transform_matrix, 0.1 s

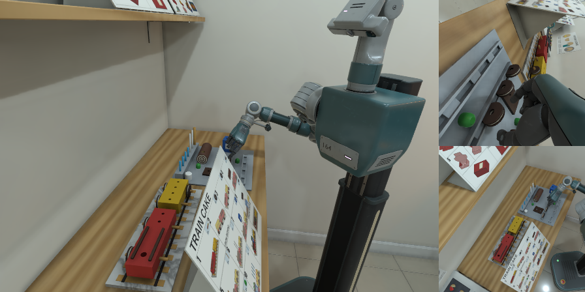R 182 -468 72, 42 -27 -87, 55 83 1, 32, tips 15 14 124, 15 79 126, 7 44 74, -10 40 66, -22 39 59. Base. Camera 707 475 615, -40 -81 -43, -90 43 3
matrix: -0.719 0.553 0.421 0.182 0.481 0.833 -0.272 -0.468 -0.501 0.007 -0.865 0.072; gripper: 0.032; thumb: 0.015 0.014 0.124; index: 0.015 0.079 0.126; middle: 0.007 0.044 0.074; ring: -0.010 0.040 0.066; little: -0.022 0.039 0.059
base: 0.000 0.000 0.000

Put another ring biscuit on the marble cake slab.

matrix: -0.719 0.553 0.420 0.184 0.481 0.833 -0.272 -0.467 -0.501 0.006 -0.866 0.071; middle: 0.007 0.043 0.073; little: -0.021 0.039 0.059
